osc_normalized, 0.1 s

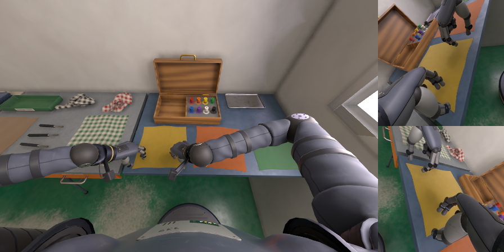R 365 44 38, 0 0 -100, 74 67 0, 40, tips 15 19 124, 24 74 126, 7 75 126, -10 40 66, -22 39 60. L 362 240 37, 0 0 -100, -72 69 0, 40, tips 15 -19 124, 24 -74 126, 6 -74 125, -10 -40 66, -22 -39 60. Base. Head 0 52. Camera 126 0 592, 62 0 -78, 0 -100 0

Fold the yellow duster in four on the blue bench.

[0.000, 0.000, -0.012, 0.000, 0.000, 0.000, 0.17, 0.000, 0.000, 0.000, 0.000, 0.000, 0.000, 0.000, 0.000, 0.000, 0.000, 0.000, 0.000, 0.000, 0.000, 0.000, 0.000, -0.001, -0.012, 0.000, 0.000, 0.000, 0.17, 0.000, 0.000, 0.000, 0.000, 0.000, 0.000, 0.000, 0.000, 0.000, 0.000, 0.000, 0.000, 0.000, 0.000, 0.000, 0.000, 0.000, 0.000, 0.000, 0.000]
